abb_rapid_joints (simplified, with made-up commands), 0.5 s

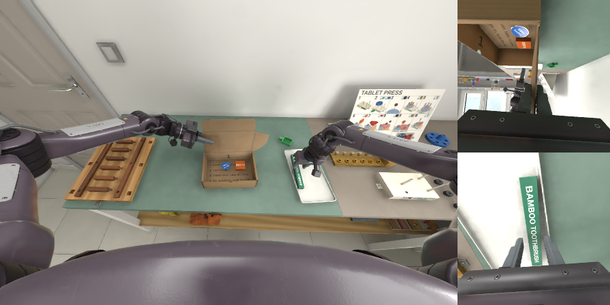R joints 78 60 -104 89 -57 -11 121, 507 -345 48, 16 -1 -99, 5 100 0, 37. L joints 81 45 -108 79 -18 45 51, 563 79 173, 2 -88 -47, 100 -1 6, 8. Torso joints 812. Base. Head 0 54. Camera 129 -1 692, 58 0 -81, 0 -100 0
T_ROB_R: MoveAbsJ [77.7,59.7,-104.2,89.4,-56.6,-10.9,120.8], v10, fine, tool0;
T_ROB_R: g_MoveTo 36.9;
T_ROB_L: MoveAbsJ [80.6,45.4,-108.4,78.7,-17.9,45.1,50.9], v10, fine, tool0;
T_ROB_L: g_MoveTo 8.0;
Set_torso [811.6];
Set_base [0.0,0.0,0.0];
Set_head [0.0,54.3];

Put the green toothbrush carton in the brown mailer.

T_ROB_R: MoveAbsJ [75.8,57.1,-106.4,85.1,-52.2,-10.3,119.5], v60, fine, tool0;
T_ROB_R: g_MoveTo 33.8;
T_ROB_L: MoveAbsJ [80.5,45.3,-108.6,78.7,-17.9,44.7,50.7], v10, fine, tool0;
T_ROB_L: g_MoveTo 0.4;
Set_base [-0.1,-0.1,0.0];
